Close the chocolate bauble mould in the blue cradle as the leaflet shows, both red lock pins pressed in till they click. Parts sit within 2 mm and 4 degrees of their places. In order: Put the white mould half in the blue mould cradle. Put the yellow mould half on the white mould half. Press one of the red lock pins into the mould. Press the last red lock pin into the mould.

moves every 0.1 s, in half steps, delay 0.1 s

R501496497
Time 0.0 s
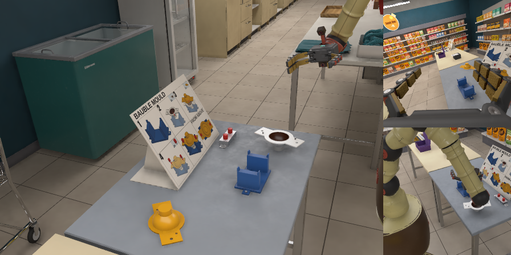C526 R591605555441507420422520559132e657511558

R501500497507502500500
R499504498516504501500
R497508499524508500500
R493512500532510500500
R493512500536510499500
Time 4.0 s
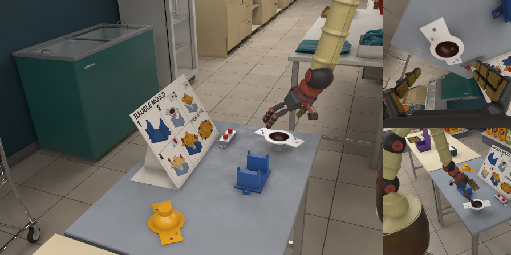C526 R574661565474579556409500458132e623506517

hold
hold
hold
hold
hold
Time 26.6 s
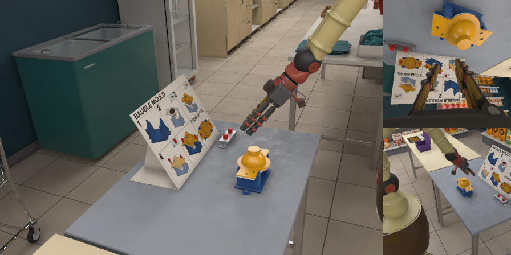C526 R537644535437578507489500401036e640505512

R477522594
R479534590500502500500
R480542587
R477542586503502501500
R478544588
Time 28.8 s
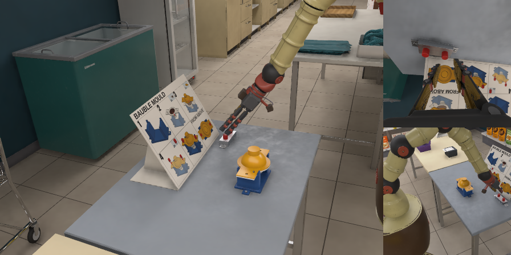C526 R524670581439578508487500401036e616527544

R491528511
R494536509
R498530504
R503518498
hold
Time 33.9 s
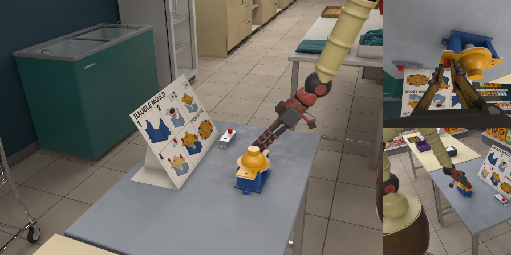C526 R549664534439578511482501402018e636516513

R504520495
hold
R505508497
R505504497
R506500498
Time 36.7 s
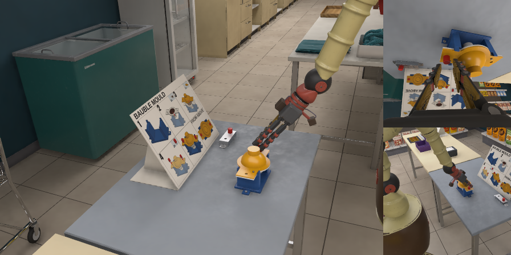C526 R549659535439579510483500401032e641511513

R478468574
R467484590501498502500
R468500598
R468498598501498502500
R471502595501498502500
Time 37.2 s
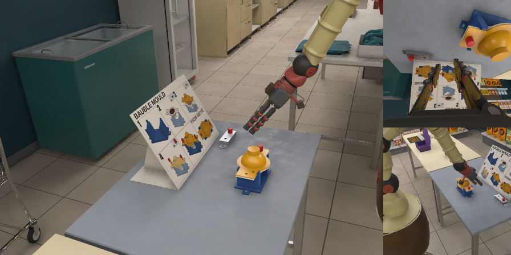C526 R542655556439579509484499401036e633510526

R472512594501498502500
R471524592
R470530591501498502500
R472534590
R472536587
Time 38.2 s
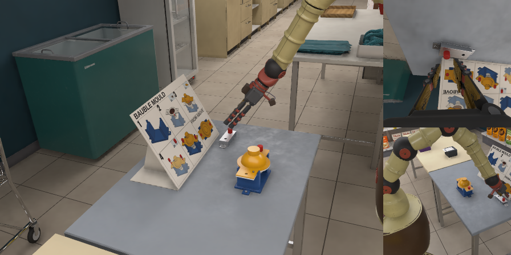C526 R528673596439579507487499401036e618531554

R499526496
R501516497
hold
hold
R502496496
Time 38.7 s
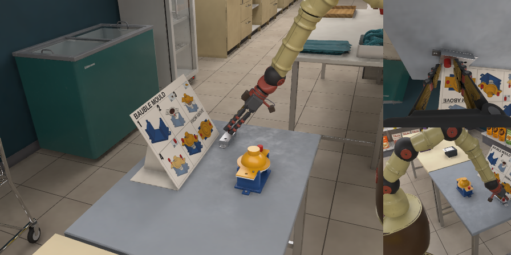C526 R528678596438578508487500401036e617534555

R502498496500500500473
hold
hold
hold
hold
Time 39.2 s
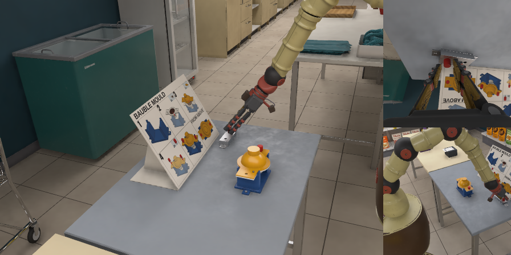C526 R528678596438578507487500401026e616535555

hold
hold
hold
hold
hold
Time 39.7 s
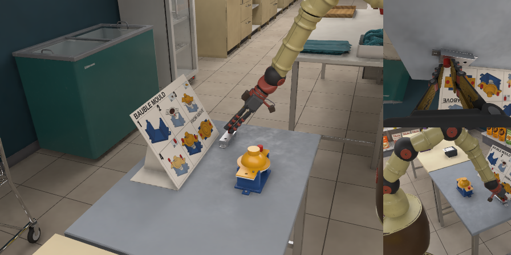C526 R528678596438578507487500401018e616535555

R502494499
R502478499
R502460496
R502452492
R500452483
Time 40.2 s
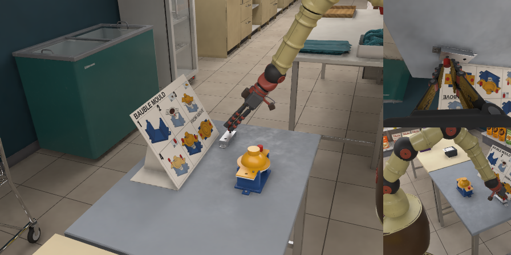C526 R529673596438578507487500401018e618530553

R499456460
R496460437500498500500
R494464417
R492464404
R494466400500498500500
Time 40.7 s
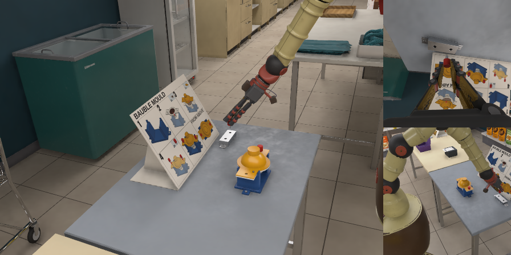C526 R527662581438578507488500401018e621520540

R496466399
R495466401498496501500
R494466402
R494466402
R495466401499496498500
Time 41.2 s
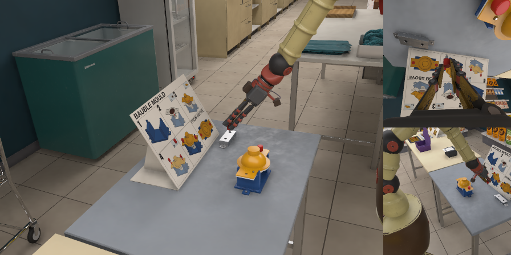C526 R525653554438578507489500401018e625512523

R498468402
R500474401
R509484399498498501500
R517496401498496501500
R524508411
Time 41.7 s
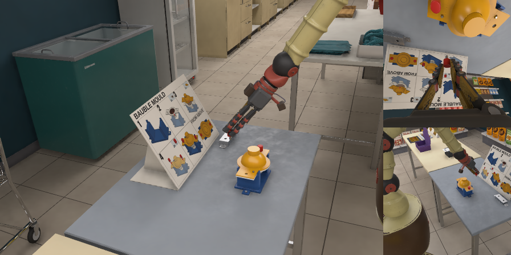C526 R525647527438579505491500400018e633510508

R526514421
R527516430500498500500
R527516440
R528518445
R525522449e547558484
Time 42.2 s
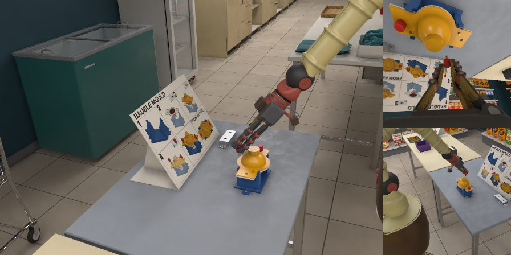C526 R530651509438578505493500400018e647521501

R523530455498498501500
R516534467
R507518485
hold
R506496501
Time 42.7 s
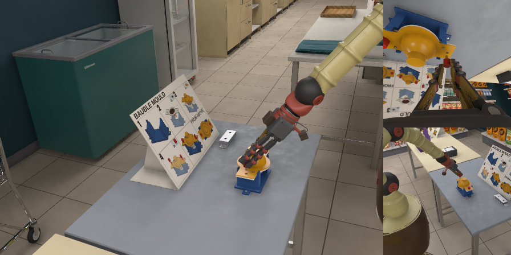C526 R534658499438578504494500400018e656534497

Re497506499
hold
hold
R502502499502500499500
R502510496e488508496
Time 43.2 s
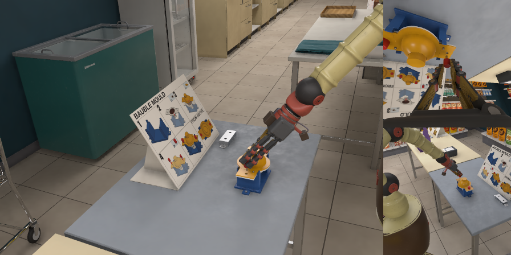C526 R534658499438578504494500400018e656534497

R503512498502500499500
R503510501
R504510502e487508499
R504510502e484504499
R504516502e484506499
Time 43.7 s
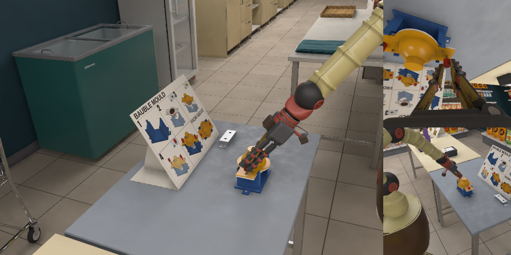C526 R534661498438579504494501400018e654535497

R505518504e486508500
R506516505e488506501
R508514504e488506501
R507518507e486508500
R507520507e486508500
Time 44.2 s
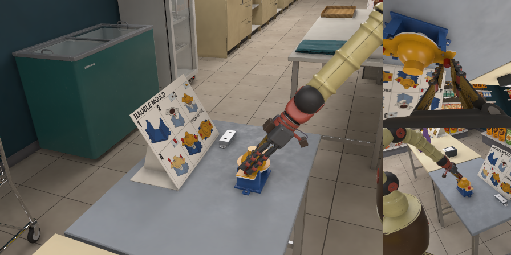C526 R534664498438578504494500400018e652536497

R507520507
hold
R507510503
R507504503
R507500500
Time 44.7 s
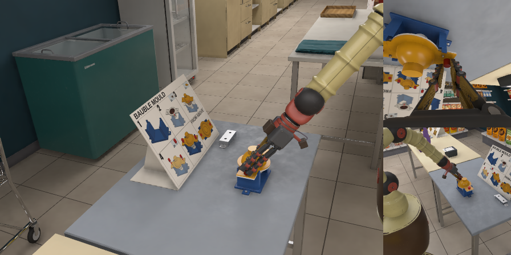C526 R534665499438578504494500400018e652536497

R506496498
R505494497
R505490497
hold
hold
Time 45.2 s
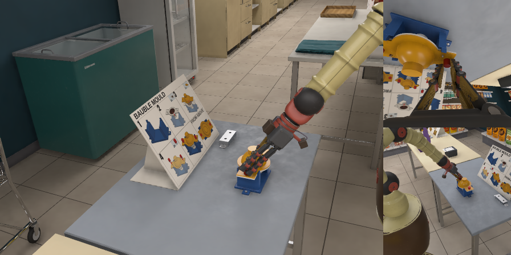C526 R534665499439579504494501400018e652535497

hold
R504498499
R503502501
hold
hold
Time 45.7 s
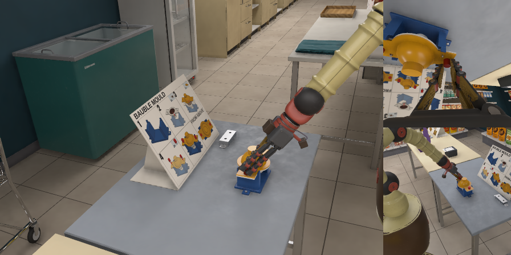C526 R534665498439579505494501400018e651536497

hold
R503498501500500500514
hold
hold
hold
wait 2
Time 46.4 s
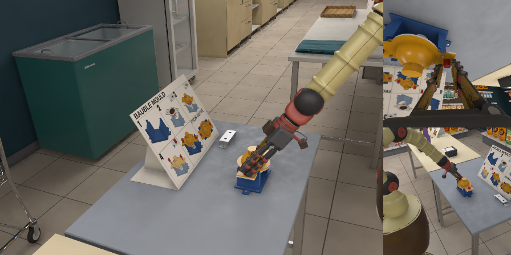C526 R534665498439579504494501400031e651536497

R503496501
hold
R503484501
R503464501
R507446500500500500533
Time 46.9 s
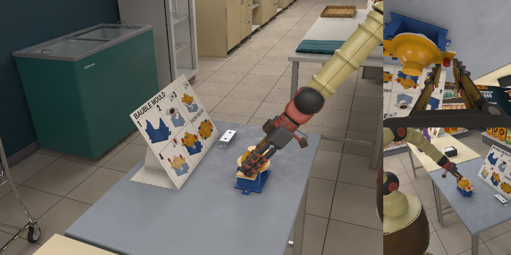C526 R534662498439579504494501400032e652533497

R516440501
R532438500
R550438499
R564438497
R568442497
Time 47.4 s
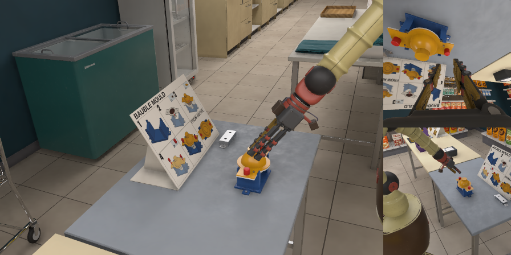C526 R542648498438579505494501400038e659521497

R561450497
R547462497
R529476497
hold
R506498501
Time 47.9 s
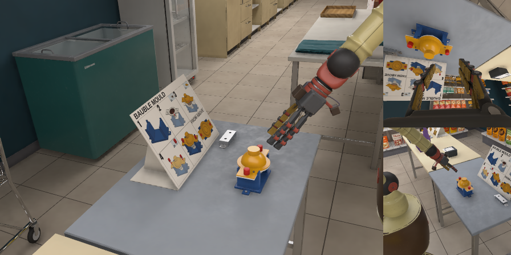C526 R554637497438579505494501400065e672510497

hold
hold
R503496501
hold
hold
hold
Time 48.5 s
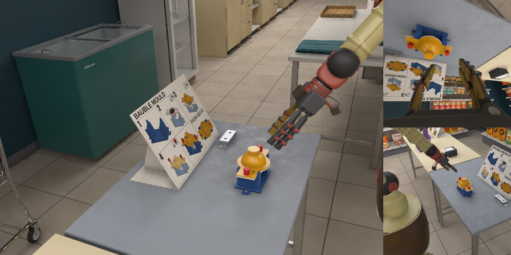C526 R554638497439579505494501400065e672509497

hold
hold
hold
hold
hold
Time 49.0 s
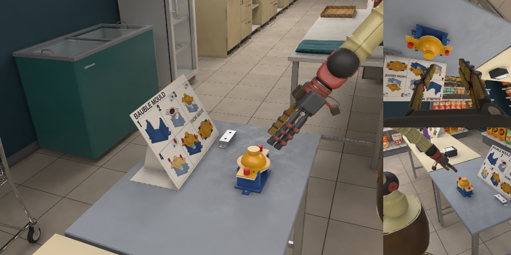C526 R554638497439579505494501400065e672509497

done
